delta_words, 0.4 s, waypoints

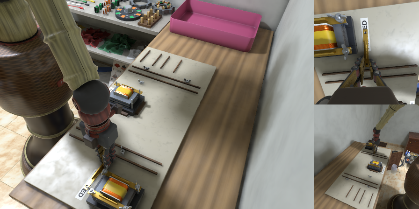R -135 658 384, 0 100 0, -88 0 48, 14. Base. Camera 692, 3 72 69, 100 -4 0

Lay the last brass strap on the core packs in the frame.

R left 3 up 4 near 1 tipaway 0 close 8 B500500500
